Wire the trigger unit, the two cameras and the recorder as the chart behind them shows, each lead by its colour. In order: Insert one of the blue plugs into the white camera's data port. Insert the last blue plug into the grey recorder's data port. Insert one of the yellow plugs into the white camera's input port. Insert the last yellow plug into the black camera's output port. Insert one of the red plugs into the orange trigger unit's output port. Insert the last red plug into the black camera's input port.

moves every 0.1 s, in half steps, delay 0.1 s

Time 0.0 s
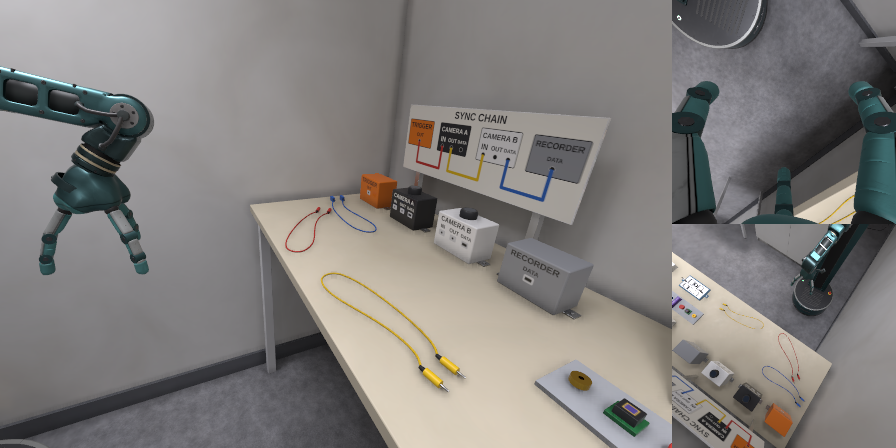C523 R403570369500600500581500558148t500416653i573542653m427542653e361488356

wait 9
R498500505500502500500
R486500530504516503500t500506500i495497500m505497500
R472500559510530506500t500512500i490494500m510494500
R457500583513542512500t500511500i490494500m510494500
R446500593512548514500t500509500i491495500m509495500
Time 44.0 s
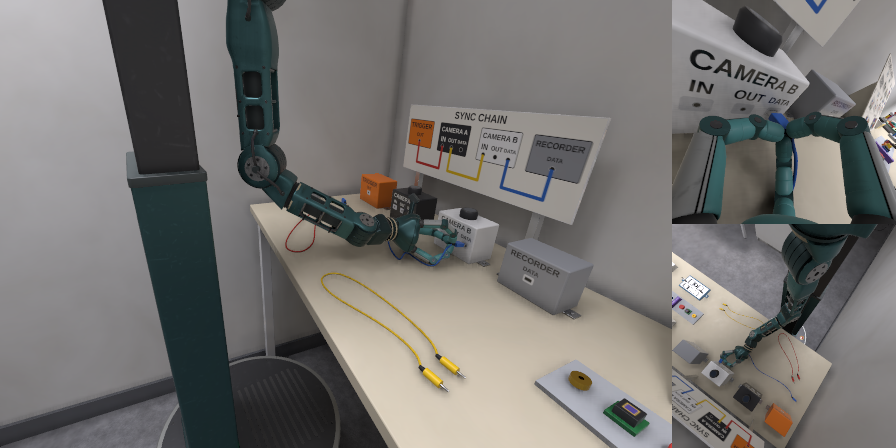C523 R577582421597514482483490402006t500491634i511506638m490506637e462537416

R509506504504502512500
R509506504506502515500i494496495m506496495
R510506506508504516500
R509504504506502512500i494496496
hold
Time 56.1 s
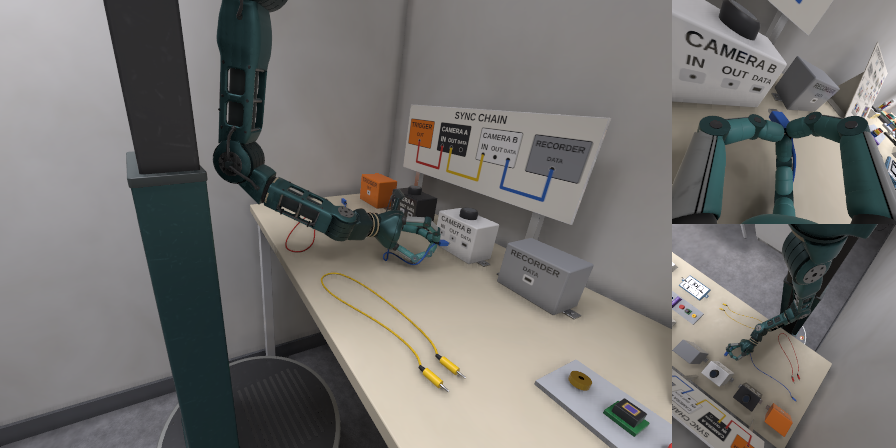C523 R566580417596517479481489402006t500491634i511506638m490506637e450535418

R528506515
R513504507
hold
R500500500
hold
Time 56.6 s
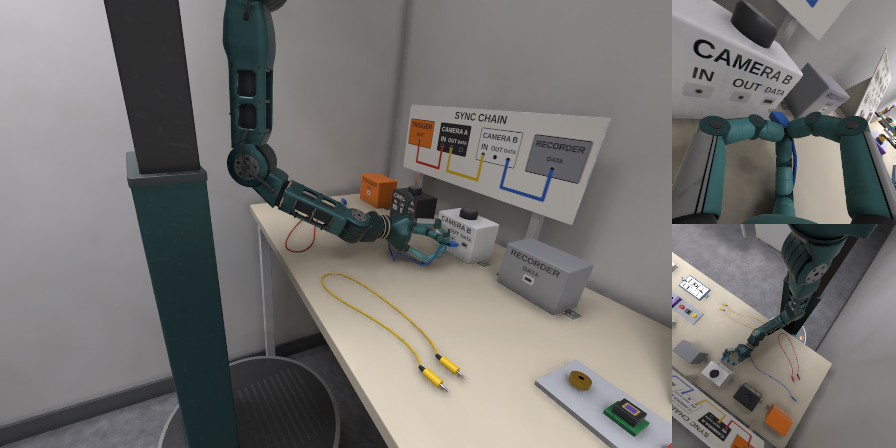C523 R572581420596516479481489402006t500491634i511506638m490506637e456536417

R503500501
R512500505497502499500
R519500511495502498500
R520500508
R515502503
R509504500
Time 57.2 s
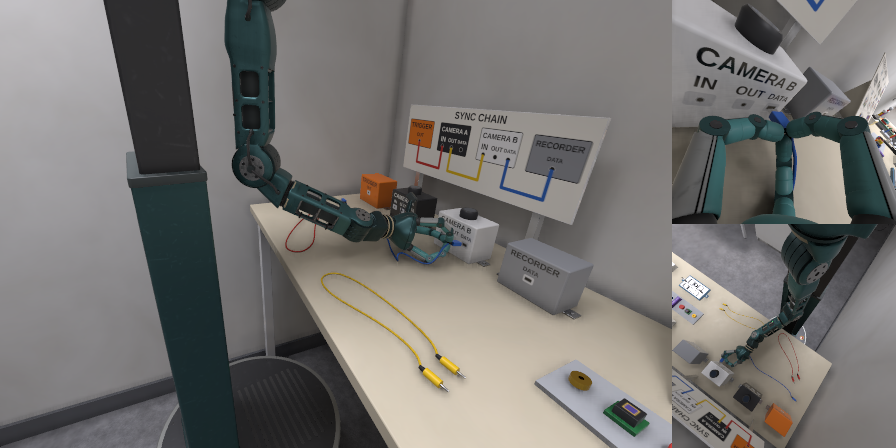C523 R575581421596515478480487403006t500491634i511506638m490506637e459537416

R507504501
R507502501
hold
R506498504
hold
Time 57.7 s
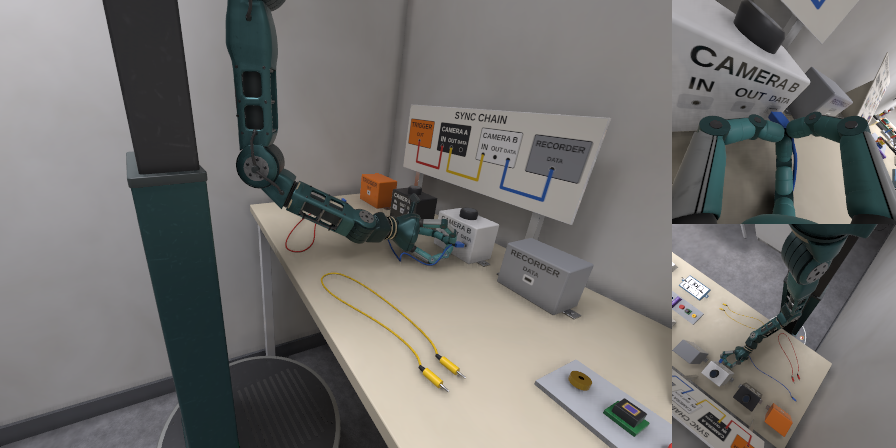C523 R576582421596515478480487403005t500491634i511506638m490506637e461537416

hold
hold
R506500504
R508500503500500500500
R509502504500500504500i492495494m507496494
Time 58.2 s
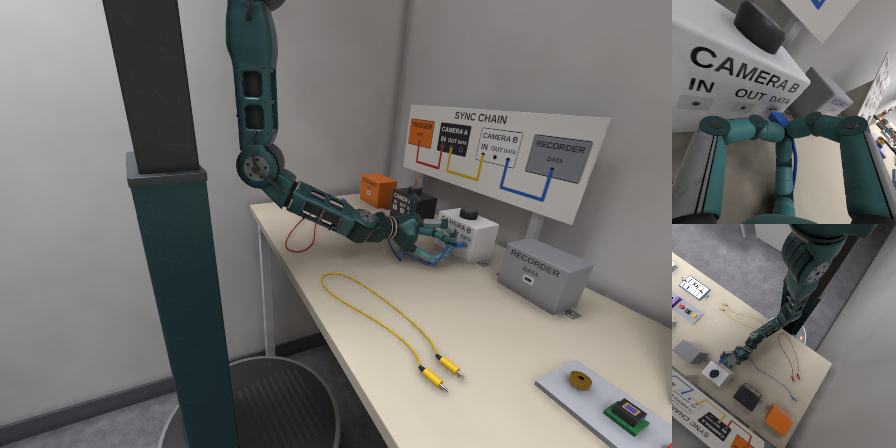C523 R577582421596515478480487403005t500491633i511506638m490506637e461537416

R507504505503502510500t500501501m507496495
R507504505507502514500t500500501i493496495m507496495
R509506504511504517500
hold
Rm507496495
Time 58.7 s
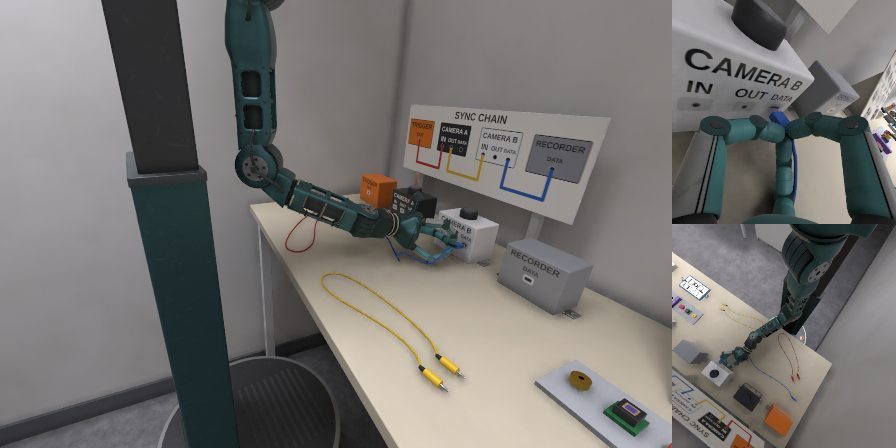C523 R577583421594524477479489403006t500491633i511506637m489506638e461537416

hold
hold
hold
hold
Ri495497498
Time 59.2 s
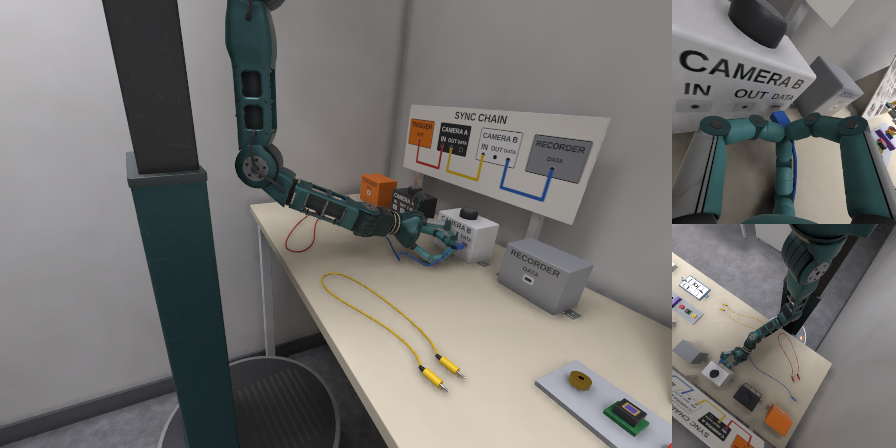C523 R577583421593526476478490403006t500491634i510506635m488507639e461537416

R507500505499500503500
R509502504498500505500
R510502506498498505500
hold
R509500504
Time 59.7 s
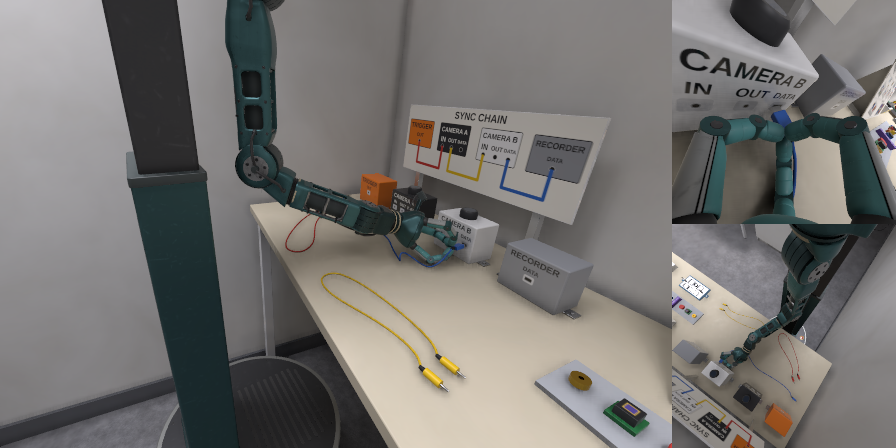C523 R577584421593529476478489403005t500491634i509505634m488507639e461537416

hold
hold
R501494502494496485500
R495488498491494473500
R486490491493496477500
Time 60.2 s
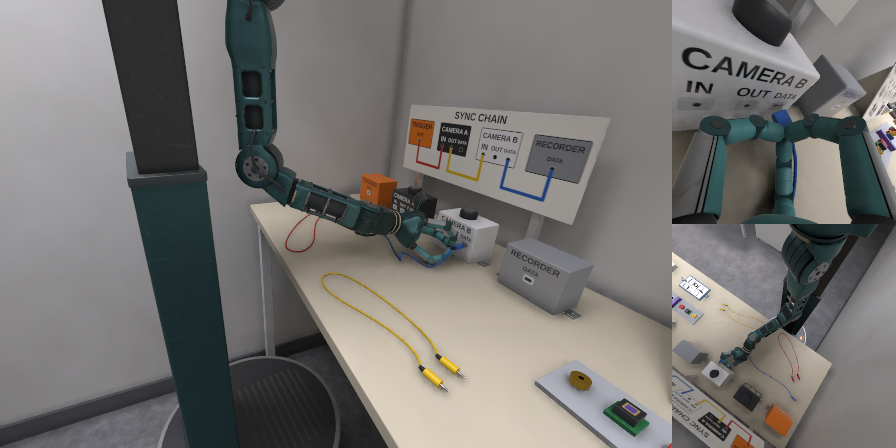C523 R577584421594526477480488403004t500491634i508504634m488507639e461537416

R480494488496500488500
R481498489t500501500
Ri497498499
Rt500502502i498499502m503498501
Rt500503502
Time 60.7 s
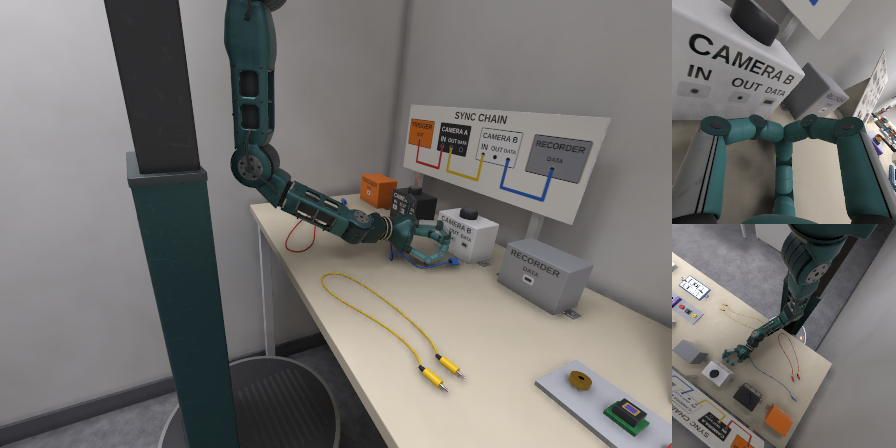C523 R573582419596515477479487403000t500491635i507504635m493504636e458536417

Rt500504501i497498501
R495500498t500502499i498499499m503498497
R485500492t500503498i496497497m506497496
hold
R494500496t500503498
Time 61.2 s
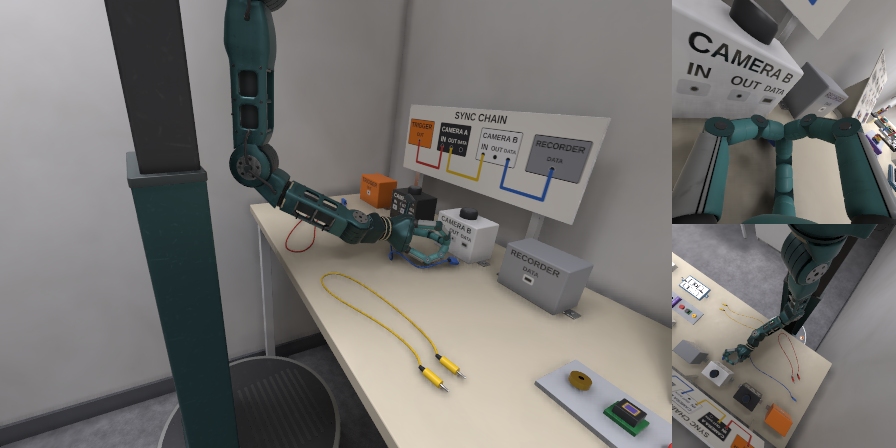C523 R572582419596515477479487403000t500492637i507504637m493504638e457536417

hold
R500500500
R482496491t500501498i498499498m503498497
R458492479t500495499i504502499m497502498
R441488472t500490500i508505499m492505498
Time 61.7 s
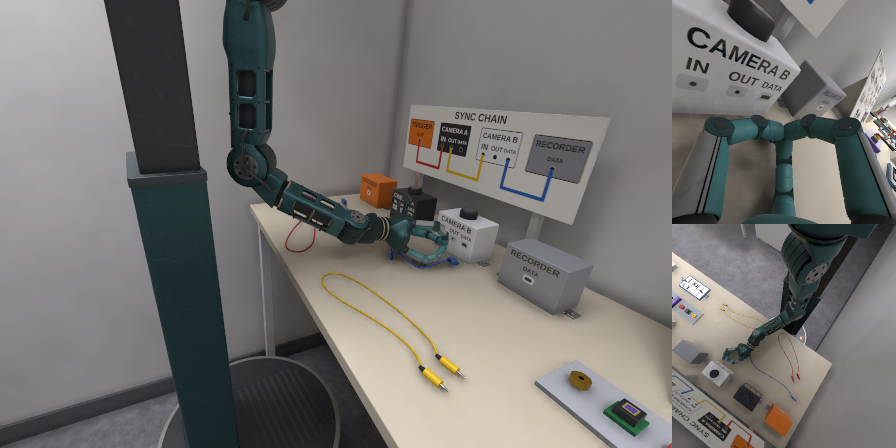C523 R571582418596515477479487403000t500492637i507504637m493504638e455536417

R440486470499500498500i509505500m491505499
R448476473t500494500
R457466477
R460454478
R457448477
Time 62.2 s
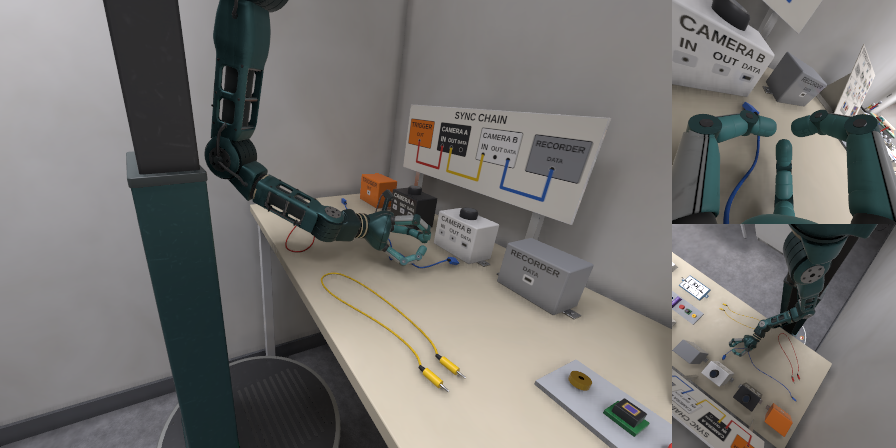C523 R557576411596515478480487403019t500482637i516509637m484509637e442534423

R467462483
R485484492
hold
R502500499
hold
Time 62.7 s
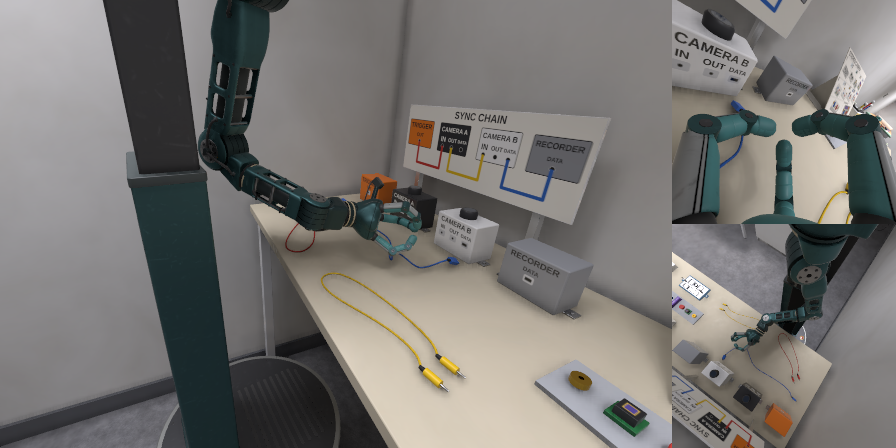C523 R550569408596515477479486403020t500482636i516509637m484509637e436531429

R502494508489492497500
R505486518474484493500
R507480528463476490500
R510478533458470488500
R512478532454468485500
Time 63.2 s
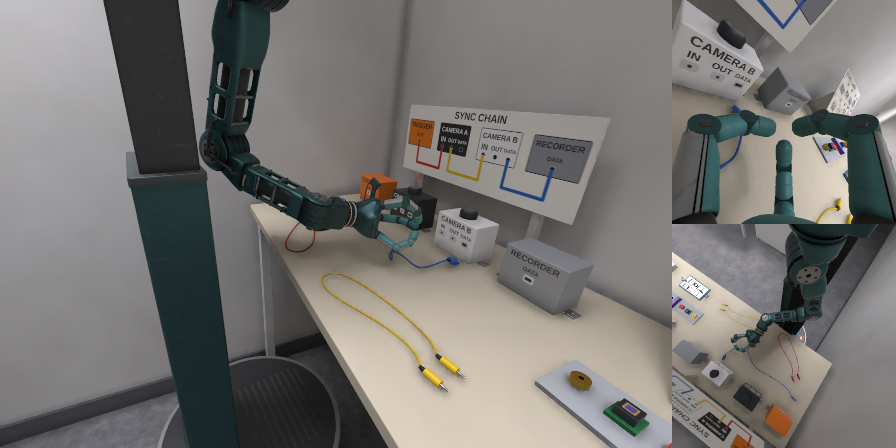C523 R551567411599508485488473405020t500482636i516509637m484509637e437531429

R512478532453468483500
R509478531454468485500
R509478531457468486500
R508478529457468486500
R508478529456466484500
